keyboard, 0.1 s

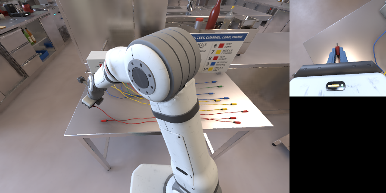R -298 506 431, -47 86 20, 41 1 91, 12. Base. Head 3 46. Camera 591, 0 72 70, 100 0 0

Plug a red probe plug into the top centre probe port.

> d5 r7 w14 e4 x12
